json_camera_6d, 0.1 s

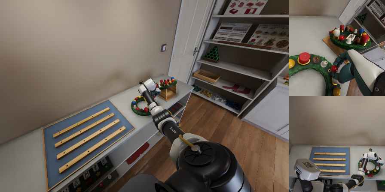R 87 7 916, -2 78 63, 57 -51 64, 19, tips 14 28 124, 23 62 125, 7 62 126, -10 43 56, -22 42 51. Base. Camera 1473, 2 -78 -63
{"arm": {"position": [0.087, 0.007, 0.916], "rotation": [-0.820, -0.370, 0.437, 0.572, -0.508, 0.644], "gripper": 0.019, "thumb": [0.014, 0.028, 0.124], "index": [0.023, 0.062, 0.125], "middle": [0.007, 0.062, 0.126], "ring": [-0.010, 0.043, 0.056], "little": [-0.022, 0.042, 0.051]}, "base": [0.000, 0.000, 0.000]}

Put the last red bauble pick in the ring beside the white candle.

{"arm": {"position": [0.086, 0.010, 0.918], "rotation": [-0.820, -0.370, 0.437, 0.572, -0.508, 0.644], "gripper": 0.004, "thumb": [0.016, 0.043, 0.120], "index": [0.022, 0.055, 0.123], "middle": [0.006, 0.055, 0.122], "ring": [-0.010, 0.043, 0.056], "little": [-0.021, 0.042, 0.051]}, "base": [0.000, 0.000, 0.000]}
